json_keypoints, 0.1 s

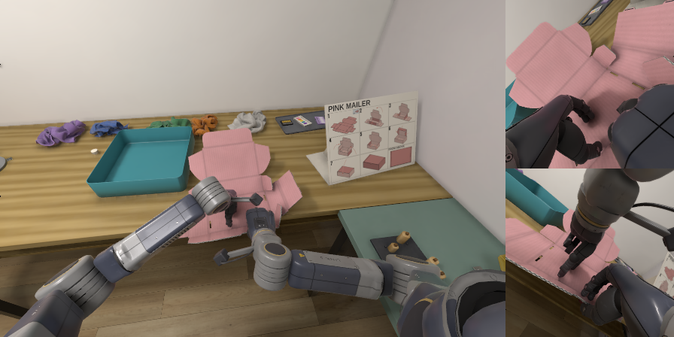R 442 -76 33, 33 -2 -94, 94 -5 33, 9, tips 14 30 125, 24 54 126, 7 54 126, -10 40 66, -22 39 59. L 506 -14 21, -11 1 -99, -97 22 11, 43, tips 15 -17 124, 24 -76 126, 6 -76 125, -10 -40 66, -21 -39 59. Base. Head -10 43. Camera 113 -15 603, 71 -13 -69, -18 -98 0
{"right": {"points": [402.7, -74.4, 146.4, 428.9, -75.6, 28.4, 456.0, -77.1, 38.0], "thumb": [14.2, 30.2, 124.6], "index": [24.1, 53.5, 126.2], "middle": [6.7, 54.5, 125.5], "ring": [-10.1, 39.9, 66.2], "little": [-21.7, 38.8, 59.4]}, "left": {"points": [518.6, -15.4, 139.8, 475.0, -7.3, 23.9, 536.6, -21.1, 17.2], "thumb": [15.1, -17.2, 124.0], "index": [23.7, -75.5, 125.5], "middle": [6.4, -75.7, 125.5], "ring": [-9.7, -40.4, 65.9], "little": [-21.1, -39.4, 59.3]}, "base": [0.0, 0.0, 0.000], "head": [-0.181, 0.758]}

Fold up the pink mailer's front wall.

{"right": {"points": [402.6, -74.5, 147.2, 431.9, -75.7, 30.4, 450.8, -76.8, 36.8], "thumb": [16.2, 41.2, 121.6], "index": [23.1, 48.5, 124.2], "middle": [5.7, 50.5, 123.5], "ring": [-10.1, 39.9, 65.2], "little": [-21.5, 38.8, 59.4]}, "left": {"points": [516.8, -15.0, 129.9, 470.3, -6.6, 15.3, 530.4, -20.1, 6.8], "thumb": [15.0, -17.1, 124.1], "index": [23.8, -76.0, 125.9], "middle": [6.5, -72.4, 126.9], "ring": [-9.8, -40.4, 66.1], "little": [-20.9, -39.4, 59.3]}, "base": [-0.2, 0.1, 0.000], "head": [-0.182, 0.758]}
